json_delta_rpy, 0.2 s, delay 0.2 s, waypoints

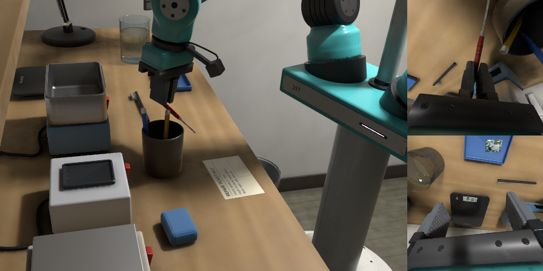R 598 -288 1062, 0 0 -100, 0 100 0, 94. L 709 20 961, 11 -8 -99, 95 30 8, 8. Camera 1110 751 1358, -49 -71 -50, -84 54 5

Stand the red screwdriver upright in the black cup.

{"right": {"position": {"x": 0.0, "y": 0.1, "z": -0.1}}, "left": {"position": {"x": 3.5, "y": 21.4, "z": 46.8}, "rotation": {"roll": -15.7, "pitch": -5.9, "yaw": 6.4}, "grip": 0.00}}
